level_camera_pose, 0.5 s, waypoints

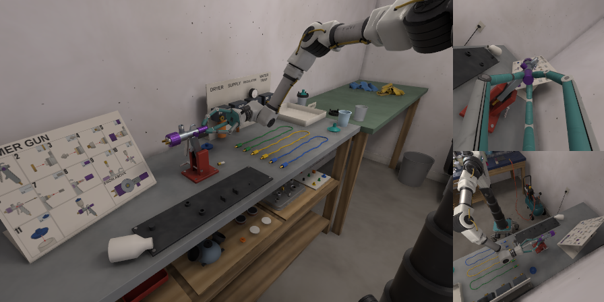R -89 345 853, -73 0 -68, -65 -32 69, 18, tips 0 -16 198, 14 7 199, -12 9 199. Base. Camera 530, -1 46 89, 100 2 0
R478586463427500432435468569018t500500500i500500500m500500500 B500500500

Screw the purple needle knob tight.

R478586463427499432455575548004t500515494i475487489m523484489
